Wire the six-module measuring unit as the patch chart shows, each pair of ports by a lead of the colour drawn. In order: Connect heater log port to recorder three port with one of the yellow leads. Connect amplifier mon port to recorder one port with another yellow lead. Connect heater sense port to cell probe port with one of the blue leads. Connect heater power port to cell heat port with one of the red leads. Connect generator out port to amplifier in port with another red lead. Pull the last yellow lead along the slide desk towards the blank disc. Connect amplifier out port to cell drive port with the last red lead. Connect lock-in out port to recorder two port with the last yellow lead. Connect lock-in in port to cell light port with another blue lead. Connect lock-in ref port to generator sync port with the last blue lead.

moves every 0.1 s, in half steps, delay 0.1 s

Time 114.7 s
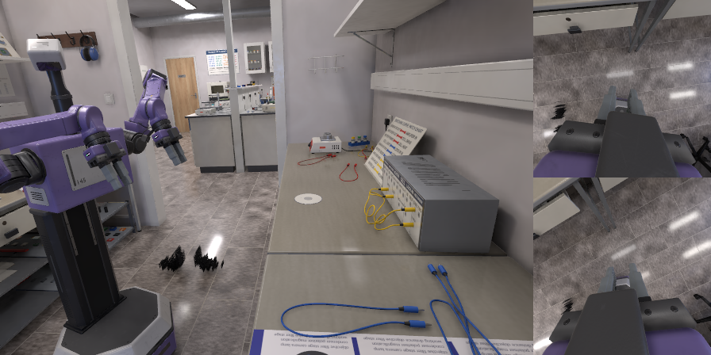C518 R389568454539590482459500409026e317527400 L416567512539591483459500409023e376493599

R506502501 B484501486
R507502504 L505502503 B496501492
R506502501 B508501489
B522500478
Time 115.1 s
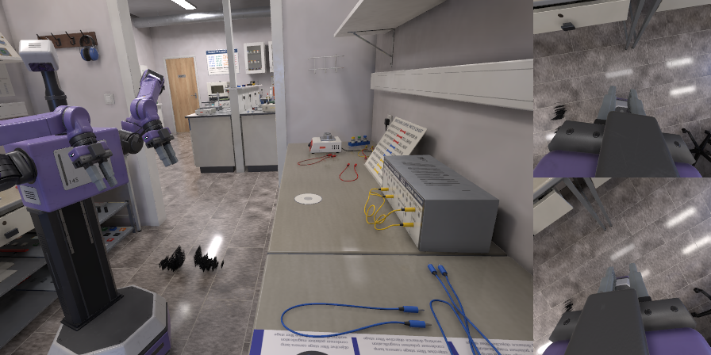C518 R382568453538590481455500411026e304527402 L411567510538591481455500411023e374493599

B535500463
R504504493 B547498450
B556497440
R500502496 L503502495500500500500 B563496433
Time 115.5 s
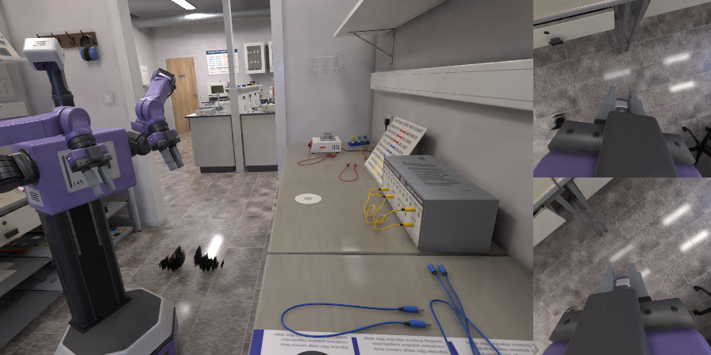C518 R386568438536590477446500416026e305527397 L422567492536591477446500416023e389493587

B567496431
B569496429
B568496430
B564496433
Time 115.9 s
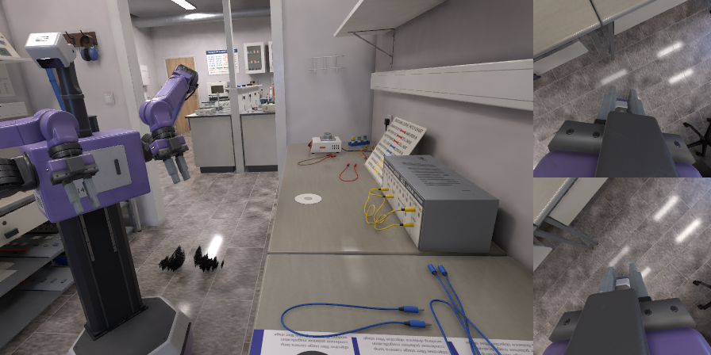C518 R391568405530591470430500429026e300527381 L437568450530591470430500429023e428493546

B558496439
B549497449
B538498462
L497498505 B526499475
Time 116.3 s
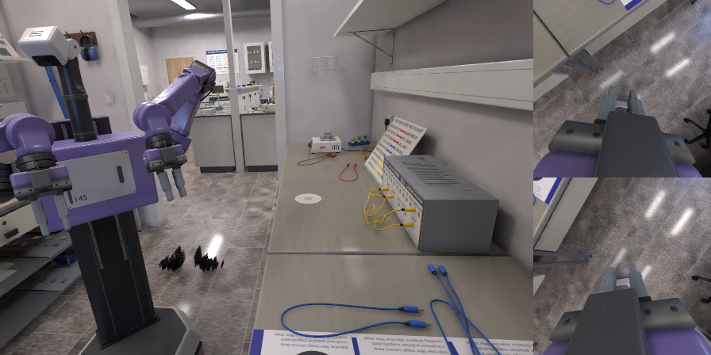C518 R389568383526591466420500439026e297527374 L441568422525591467420500440023e444493522

R499496506 B513499488
L498498508 B508499502
B513499515
B525500527
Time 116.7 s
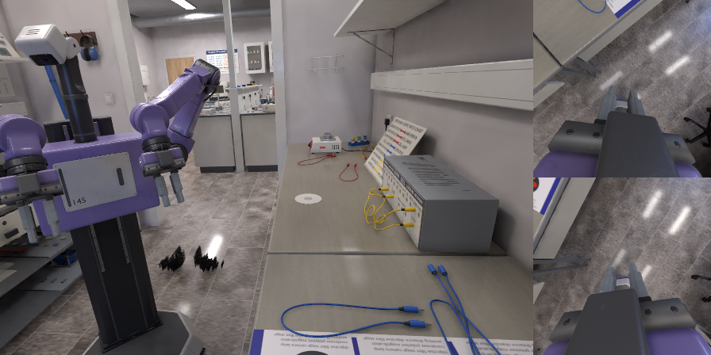C518 R389568378525590465419500442026e296527371 L442568416525591466419500442023e449493512

R509504495 L507504495 B538500539
R511506492 L510506494502498501500 B549501550
B557502558
L504500502 B563503566
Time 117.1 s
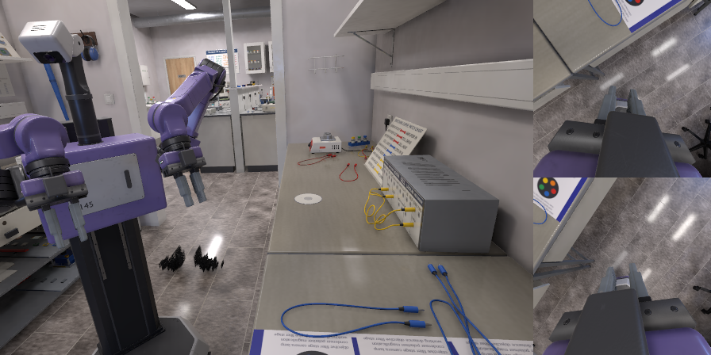C518 R411568370528590468426500433026e315527355 L459568413528591469426500433023e455493510

B568504570
R504500502 B571504572
B571505572
B569505569
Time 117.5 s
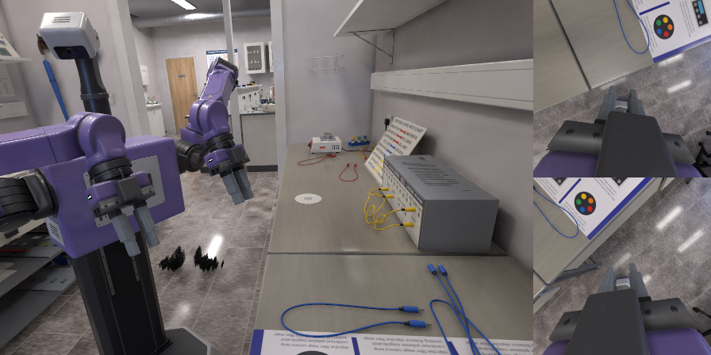C518 R455568362534591475442500419026e370527325 L493568414534591476442500418023e469492508

B564504565
B557503556
B549503548
B539502539
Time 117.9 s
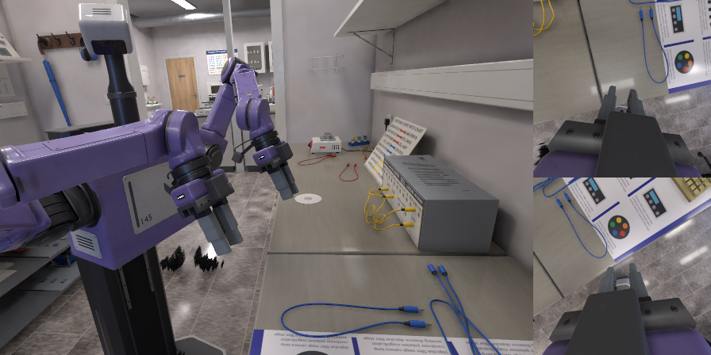C518 R486568362537591481454500411026e403527314 L516568420538591481455500411023e477493508

R496498500 B528502527
L496498500 B515501514
R491496500
hold
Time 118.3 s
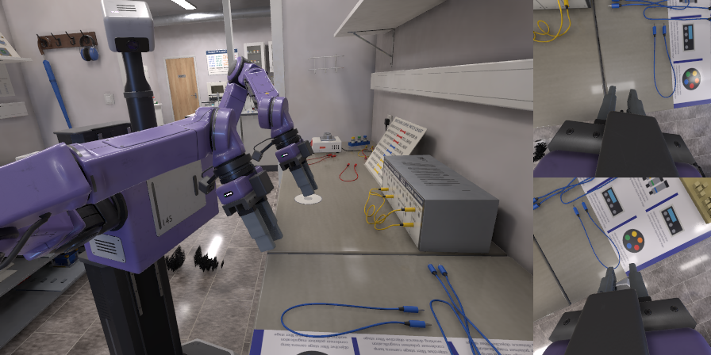C518 R501568364539591483461500408026e425527309 L527568423539591484461500408023e482493509

hold
hold
hold
hold
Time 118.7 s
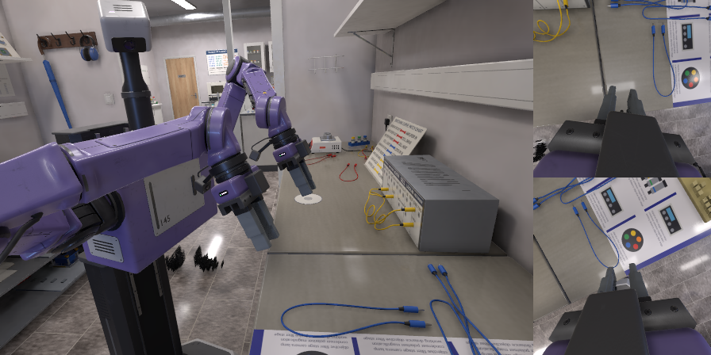C518 R500568364539591483460500408026e425527309 L526568423539591484461500408023e482492509

hold
R498500499
hold
hold
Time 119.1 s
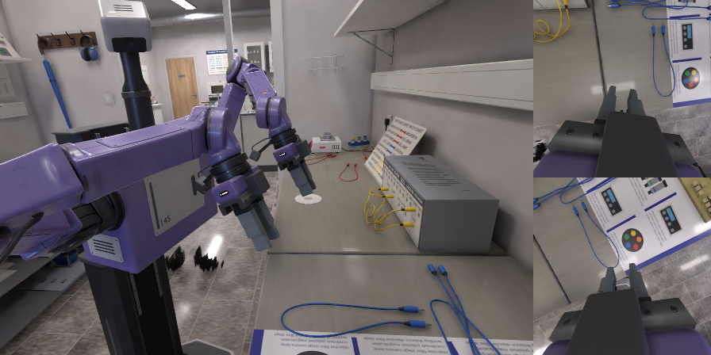C518 R499568364539590483460500408026e425527309 L525568423539591484461500408023e482492509

hold
hold
R510504494500498500500 L509506491500498500500e518506491 B500500500
R524512483500496500500 L522516477e539512479
R550524466500492500500 L542532456500494500500e568522457
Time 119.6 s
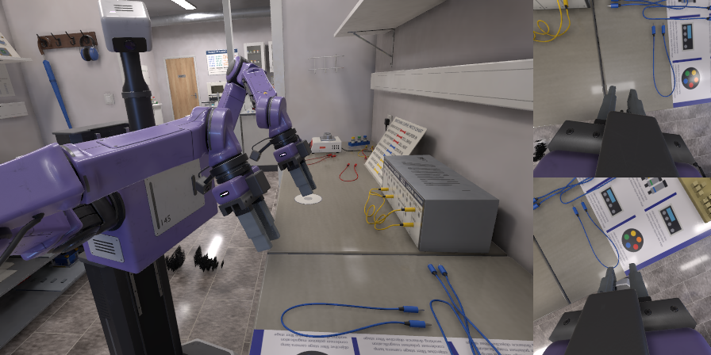C518 R500568363539590483461500408026e425527309 L526568423539591484461500408023e482493509

R571536450500488500500 L562546437500492500500e575524430
R593546437500482500500 L581558417500488500500e572524397
R608554426500480500500 L591568404498486499500e565528376
R617558419500478500500 L598572396498486499500e555532360
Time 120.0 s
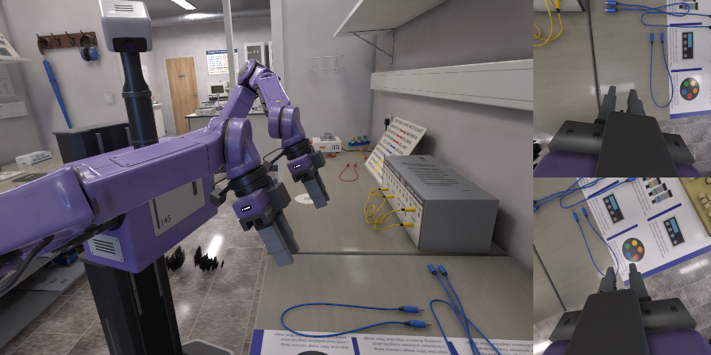C518 R512574355540591486468500405026e429535307 L537576412539591486467500406023e496497493

R621560417501478498500 L601574394498486499500e549546359
R621560417501478498500 L604574393498486499500e547564363
R620558418499478497500 L601574394499486497500e546582369
R610552425499480497500 L597574398499486497500e541596380
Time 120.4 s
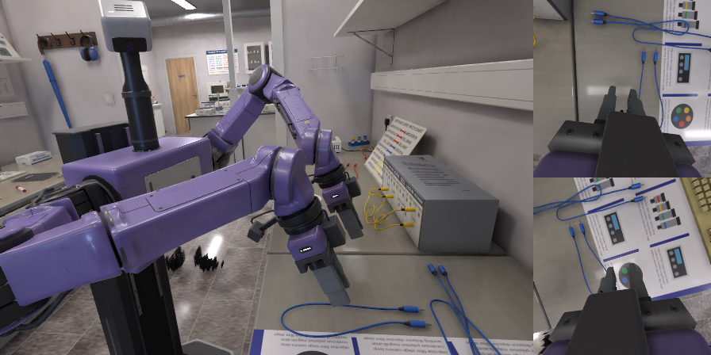C518 R530583343541591491479500402026e434542308 L551586397540591490474500403023e503503475

R597546434499482497500 L588572407499488497500
R574536449499486497500 L572568426497490496500
R551524465 L552558443497494496500
R527512482 L532544467
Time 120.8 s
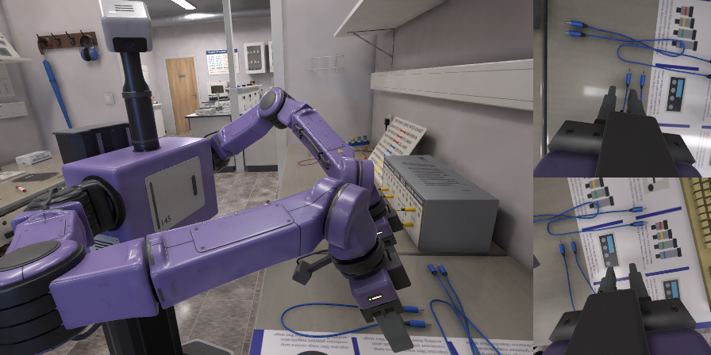C518 R547591332541591496489500401026e443548311 L566599381541591493481501402023e509520456

R512502493498498499500 L515530483498498499500
L507516495
hold
hold
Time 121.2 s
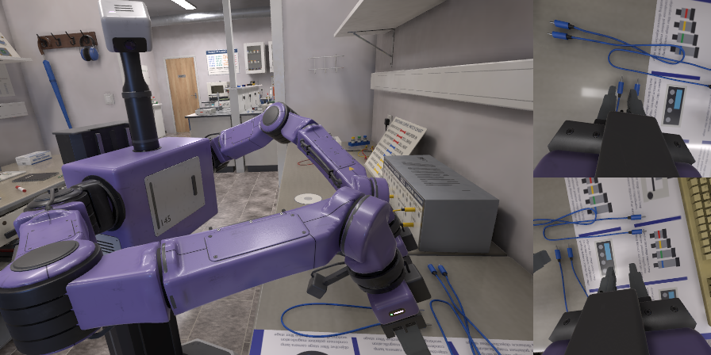C518 R550593329542591496491500400026e446549313 L570605377541591493483500401023e510527450

L500500500
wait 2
L502506501
L502516501500498500500
L504530500
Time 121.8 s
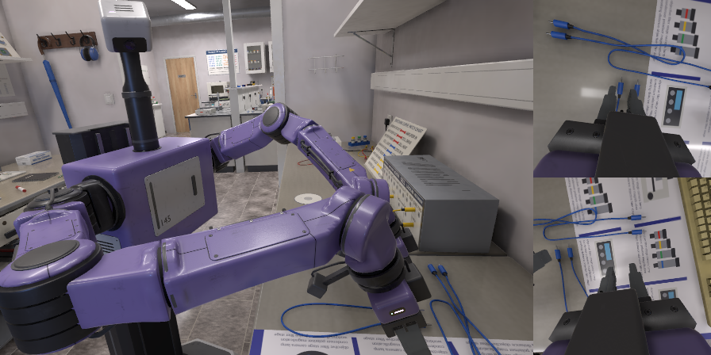C518 R550593329542591496491500400026e446549313 L571606377542591493483500401023e510528450

L504540500501496498500
L506548501501496498500
L504548500
L503542499e507528495
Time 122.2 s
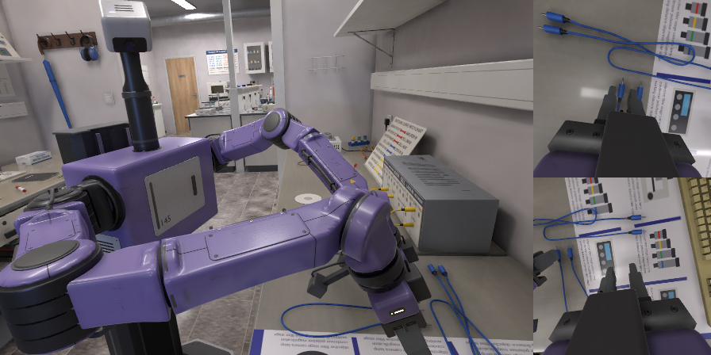C518 R550593329542591496491500400026e446549313 L572614377542590494486501401023e511532447

L502534501
L502526501
L502518501
hold
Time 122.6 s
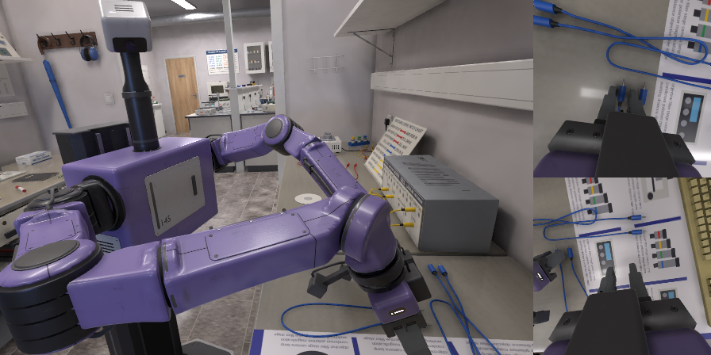C518 R550593329542591496491500400026e446549313 L572619377542591494486501401023e512535447

L500502500500498500477
hold
hold
hold
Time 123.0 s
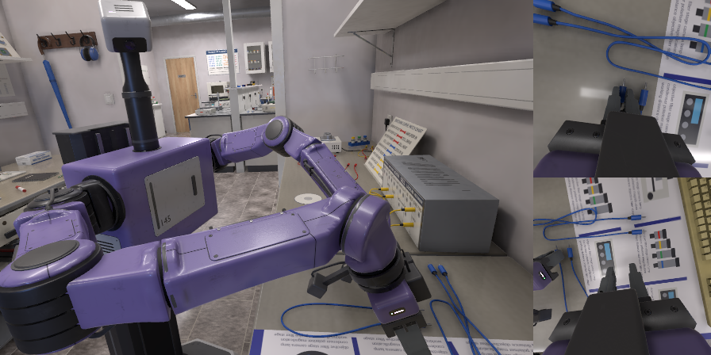C518 R550593329542591496491500400026e446549313 L572619377542591495487501401011e511536447

hold
L498494499
L497484501
L496470507498498499500
R501500503 L492458516498494499500
R506502514 L484448537500482500500
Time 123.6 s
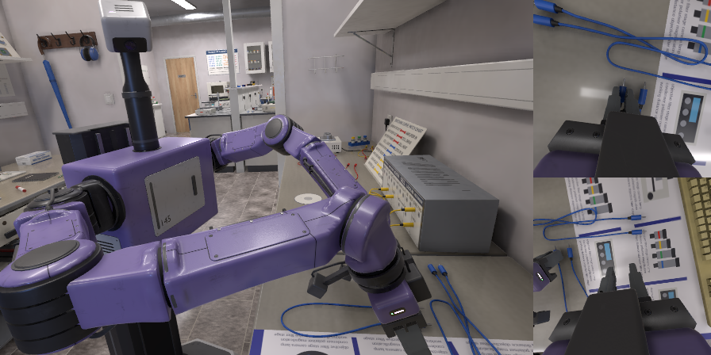C518 R550593329542591496491500400026e446549313 L572616377543590495487500401011e511532448

R515506529 L474442558500472500500
R528510556500502500500e536502527 L460442585502458501500
R543516581501504498500e551506541 L449444609499446502500e467404549
R558522609e570506561 L441446625501438503500e459404551
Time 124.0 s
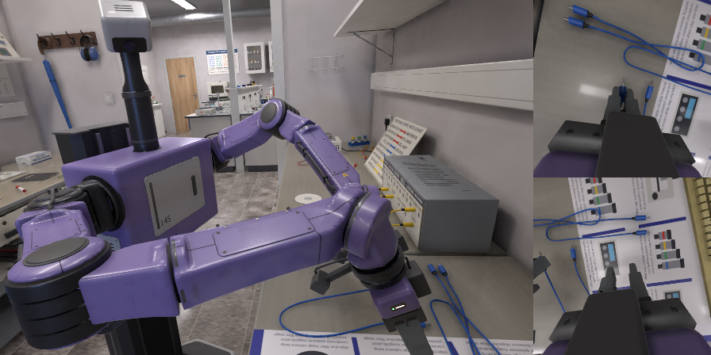C518 R552594333542591496491500400026e448549315 L568608385543590500500500400011e509522452

R568526625500504500500e579506579 L438448632501436503500e452408552
R569530627500504500500e580508591 L441454625502440501500e451420545
R562534619500506500500e573512592 L447460608502446501500e454436540
R551536596 L458470582502458501500
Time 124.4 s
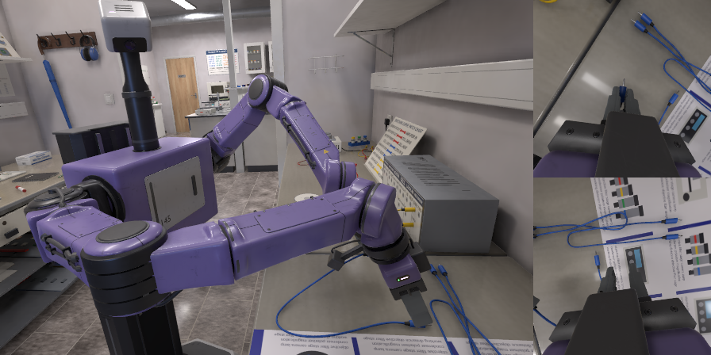C518 R564598355541591495488500401026e464550331 L557599408540590515538499407011e499504462

R536536571 L470480557502470501500
R523532540 L482488531502482501500
R511524519
R505514504
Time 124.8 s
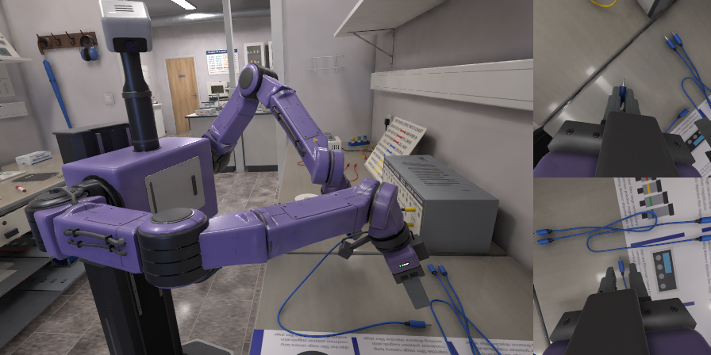C518 R570604366541591494487500401026e469552339 L552595417537590522552499415011e496500465

hold
R500502500
hold
hold
R500506500
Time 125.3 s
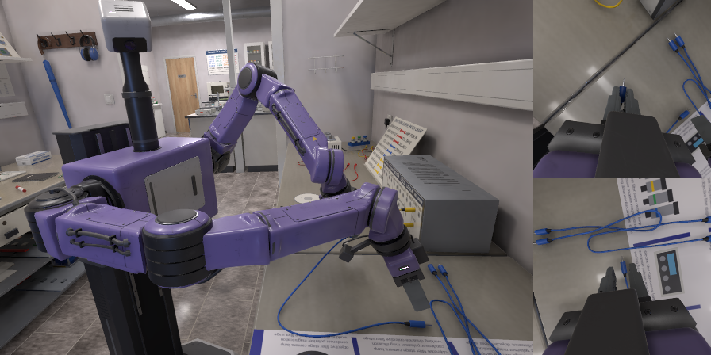C518 R570606367542591495487500401026e469553339 L552595417536590523553500415011e495500464

R500516500
R500530500
R500542500
R500550500500502500500e500526500 Le502500501
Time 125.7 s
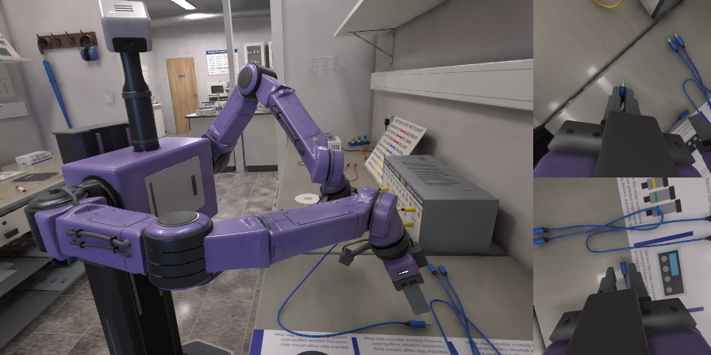C518 R570609367542591495487500401026e469554339 L552595417536590523553500415011e495500464

R500550500e497528501
R500542500
R500536500
R500526500
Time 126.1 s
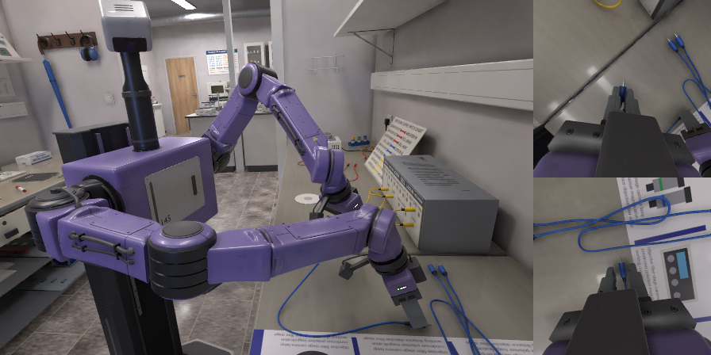C518 R570616367542591494486500401026e469558340 L552595417536590523553500415011e496500465

R499518502
R499508502
R499502502500500500474
hold
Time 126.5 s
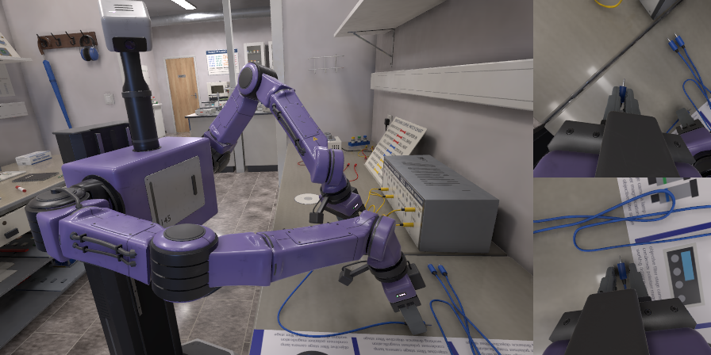C518 R570620367542591494486500401014e470559340 L552595417536590523553500415011e496500465

hold
hold
R500498500 L500498500500502500500
R500492500 L493492501500508500500
R498484499 L485484504500516500500
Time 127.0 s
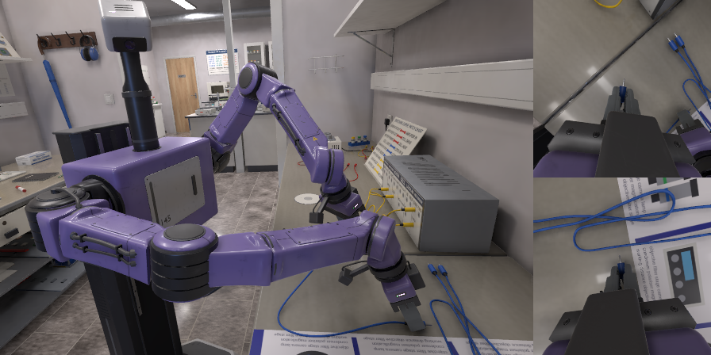C518 R570619367542591494486500401011e470559340 L552595417536590523553500415011e496500465

R494468499 L470468507500532500500
R487452500 L454454511500546500500
R471432499500502500500e481468466 L438436517500562500500e471462604
R452416499500506500500e472458453 L427426518500574500500e472468629
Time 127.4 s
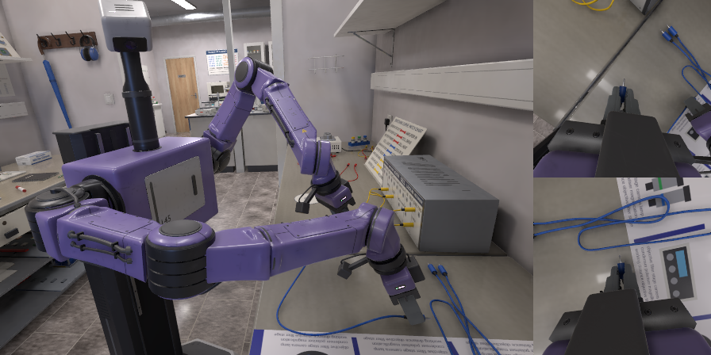C518 R569613367542591494486500401011e468555338 L546588418541590513531500405011e491494475

R429404499500508500500e458448440 L420420519502582501500e479484648
R411398496500510500500e448438434 L418420518502582501500e499512657
R395402496500512500500e438436432 L422426518502576501500e521540653
R383410494499512502500e431438435 L435434515501566503500e534558635
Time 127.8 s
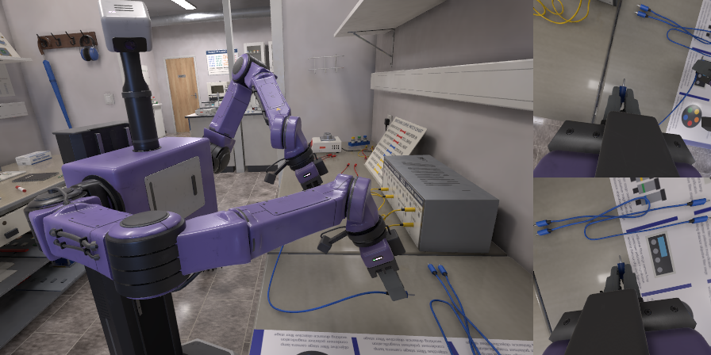C518 R555596366543590492481500402011e460546327 L532575421543590493485500401011e490494500

R374426494501514503500e425442439 L452450512502550501500e531554595
R366438492501514503500e421448443 L467466508502534501500e523544562
R359446493501516503500e415452447 L480482504500520500500e513526533
R355448491501516503500e414456453
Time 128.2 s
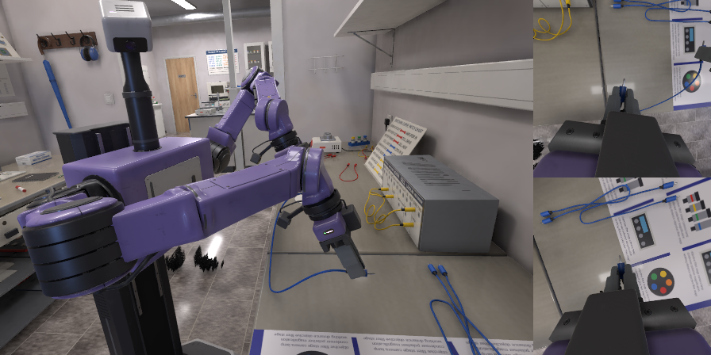C518 R537585365542590489474501403011e451539319 L526568423540590484462500407011e493501512

R356444494499516502500e412456461
R362440495499516502500e411456468
R376440495499514502500e418460477
R394444495501512503500e427466485
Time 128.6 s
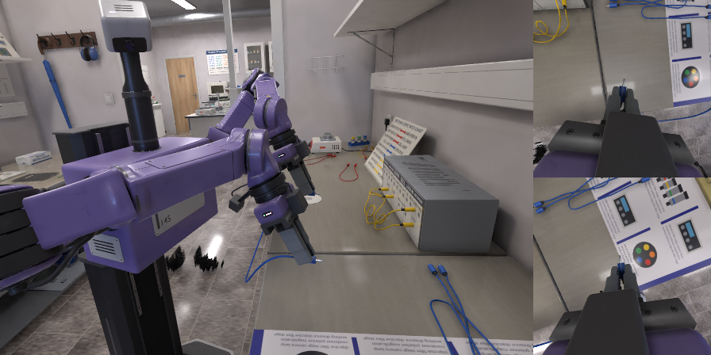C518 R511574364541590485465501406011e432530310 L525568423539590483460500408011e494502514

R419456496500510504500e446474492
R445470498
R470484498
R487492500
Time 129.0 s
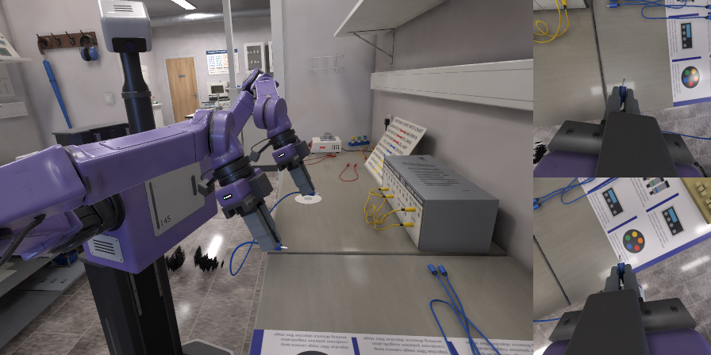C518 R500568364539591483461500408011e424526309 L525568423539590483460500408011e494502514

hold
hold
R500500500
hold
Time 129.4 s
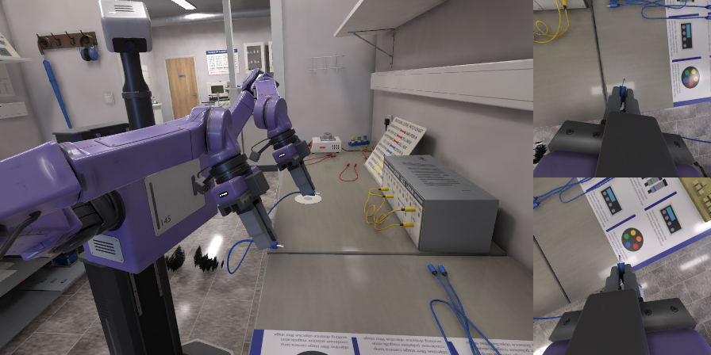C518 R499568364539591483461500408011e424526309 L525568423539590483460500408011e494502514

hold
B497500497
B489500489
B476501475
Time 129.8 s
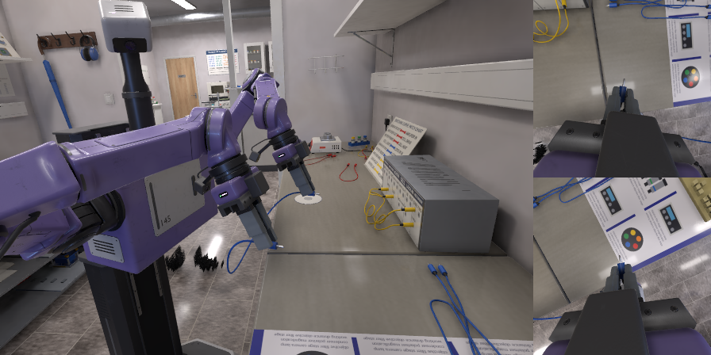C518 R498568363538591483460500409011e421526309 L524568422539591483459500409011e493502514

B463501462
B451502451
R491496500499502497500 L491494500 B443503443
B436504434
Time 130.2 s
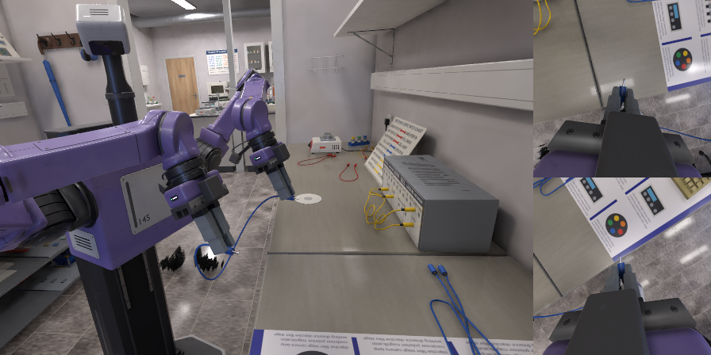C518 R471568361536591478448500415011e389526318 L505568416536590478448500415011e487502511

B433504431
R497498501500500500500 B431504431
L499500502 B433504432
B437504436
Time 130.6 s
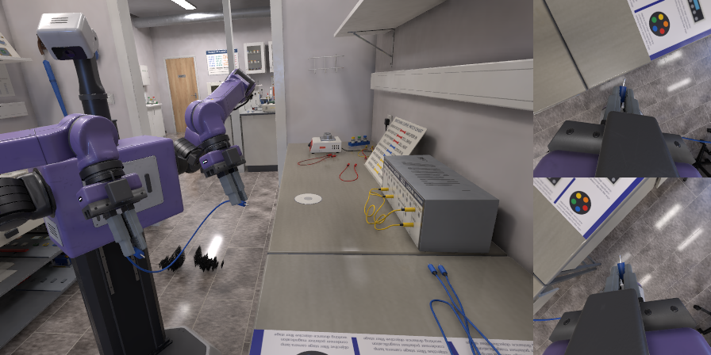C518 R435568363532590472434500425011e353526332 L478568412532590472434500425011e479502509

B444503443
L504502500 B453502454
R505502498 B464502465
R507502499 B477501477
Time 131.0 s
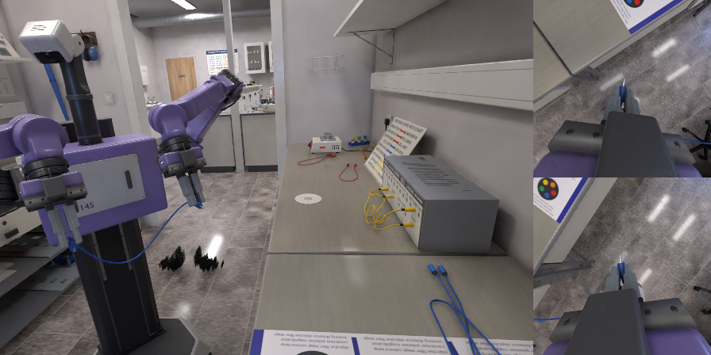C518 R404568371528590467423500436011e316526354 L454568413528590467423500436011e469502508

L505502498 B489501491
R508504497 B492501506
B484500517
L501500503 B470500532
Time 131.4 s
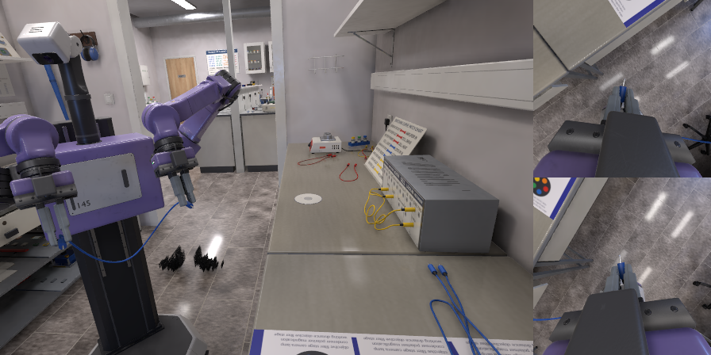C518 R400569374526591467422500438011e307526361 L451568415527591467422500437011e466502509

L495494511 B457499545
R495492511498498499500 B446498557
L498496508 B438497566
B434496571
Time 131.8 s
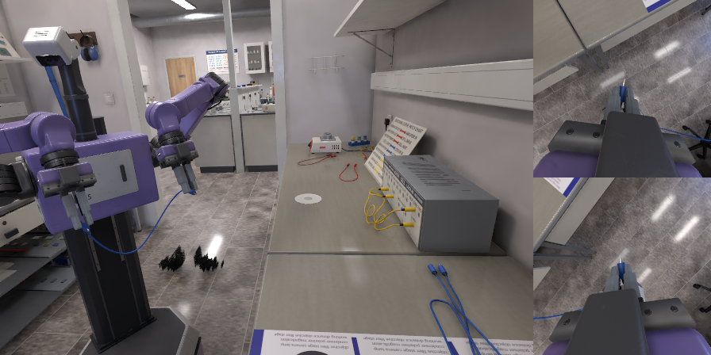C518 R400568394530591470430500428011e310526368 L445568441531590470430500428011e452502533

B432495573
B432495572
B435496567
R498500499 B441496560
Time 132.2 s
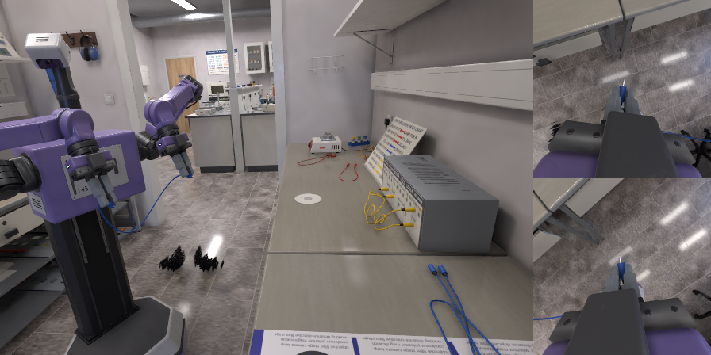C518 R397568424536591477446500416011e314526381 L432568479536590477446500416011e421502570

B450497552
B460498541
B473498526
R503502495 L503502495 B486499514
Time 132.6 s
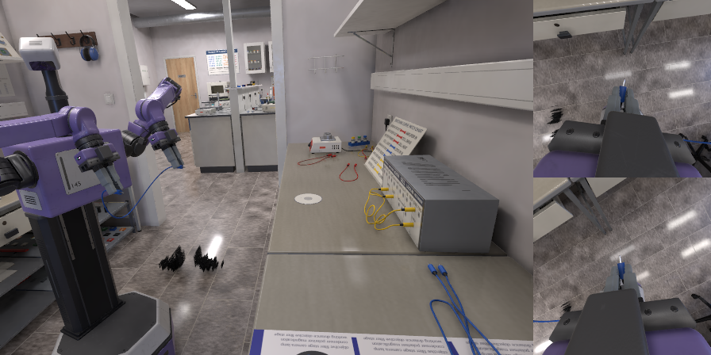C518 R391568445539590482458500409011e315526391 L418568504539590482458500409011e392502594

R503502495 L504502493 B500499507
B512499510
B524499522
L504504500 B534500536
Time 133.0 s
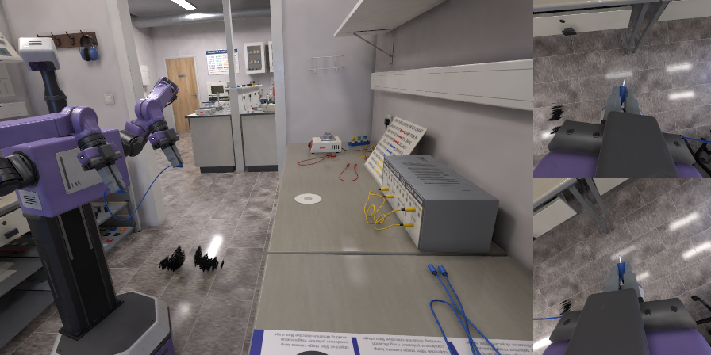C518 R396568446540590484462500408011e322526391 L421568506540590484462500408011e389502597

B544501548
R505502503 B553502556
L504502502 B561503562
B566504568
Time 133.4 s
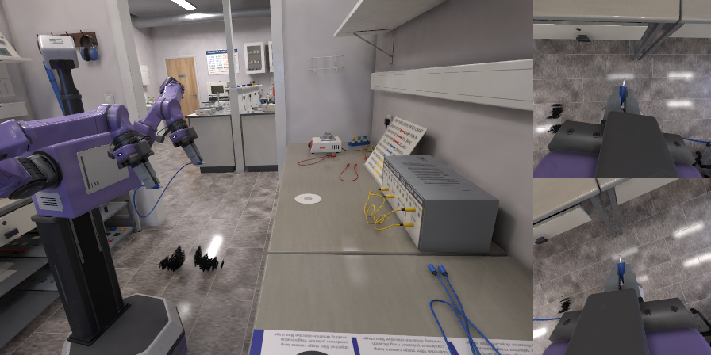C518 R424568453541590490476500403011e359526388 L440568516542590489475500403011e396502602

L504500502 B570504572
B572505573
B572505574
B570505573
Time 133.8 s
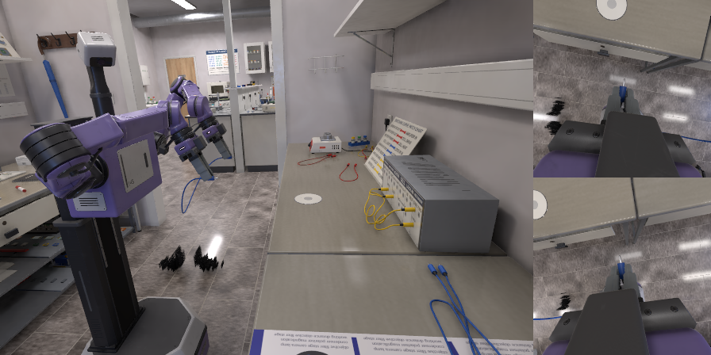C518 R463568470542591498496500400011e412526392 L466568535543590498495500400011e405502609

B567504566
B561504561
R497498501 B554503554
B545503545
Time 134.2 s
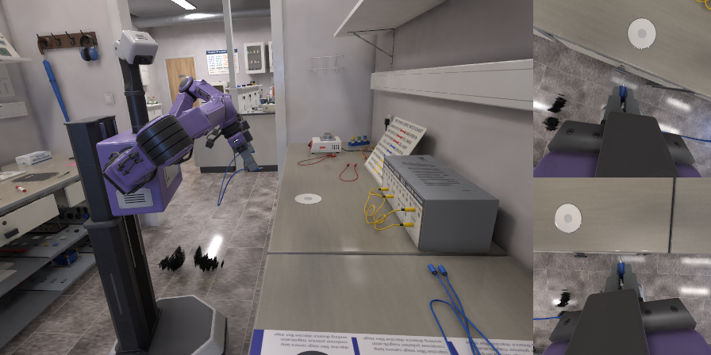C518 R491568488542591505512500401011e447526401 L483568552542591505511500401011e410502615

B535502533
B524501523
B513501511
R494496495 L495498496 B508501499
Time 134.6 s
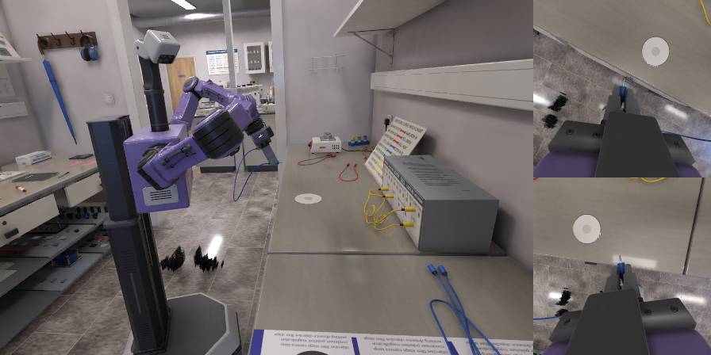C518 R506568501541591508521500402011e475526412 L492568564542591508520500402011e414502621

B515501485
B529500468
R507504499 L510502498 B544499452
R514508498501502503500 L514506498 B555498440
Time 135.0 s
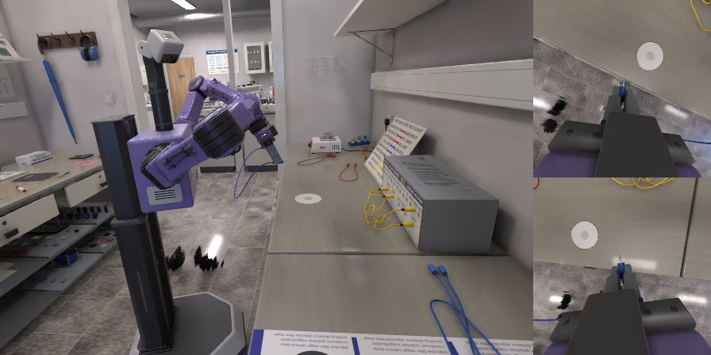C518 R513567494543590506514500401011e477526408 L504568559543590505513500401011e432502621

B562497435
B564497432
B562497434
B556497440
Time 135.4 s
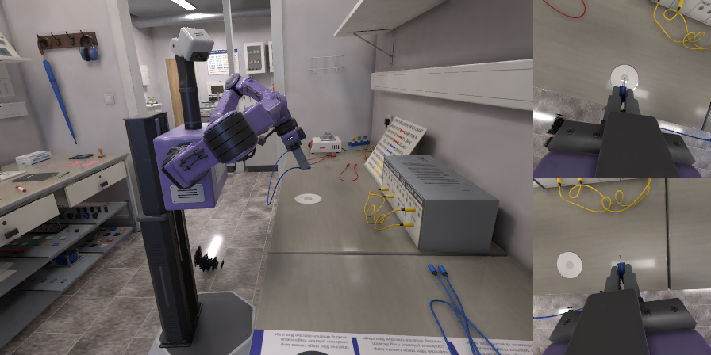C518 R532568478542591499497500400011e482526400 L534568543543590499498500400011e465502617

B546498450
B532499464
B517499481
hold
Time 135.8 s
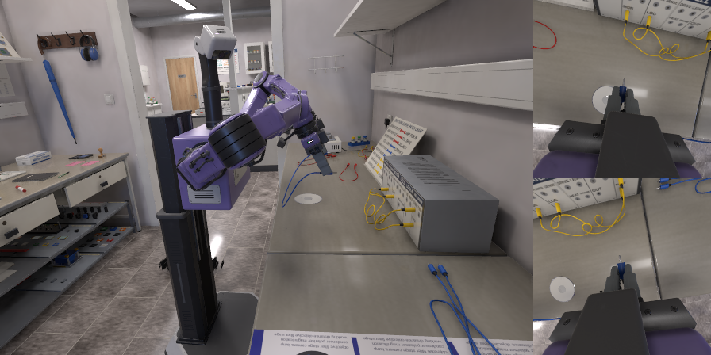C518 R545569463541591494485501401011e485526392 L554568527542591494485500401011e498502608

R493496505 L493496505
hold
hold
L503502499
